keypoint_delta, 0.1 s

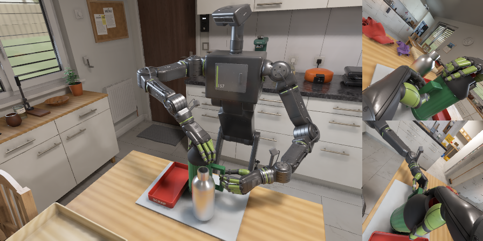R 56 502 700, -1 100 0, 76 1 -65, 96, tips 15 -9 124, 21 103 125, 4 104 126, -12 101 122, -28 99 105. L 141 573 646, -85 14 51, 51 0 86, 16, tips 15 -30 125, 20 -60 125, 4 -61 125, -12 -61 122, -27 -57 109. Base. Camera 703, -2 45 89, 100 5 0

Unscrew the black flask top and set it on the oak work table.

R499502501491500459509500541t500539503i499477504m501490501r500498501l500500500 L499500500493500489508500514t503465485i499522491m500506497r500504499l500500500
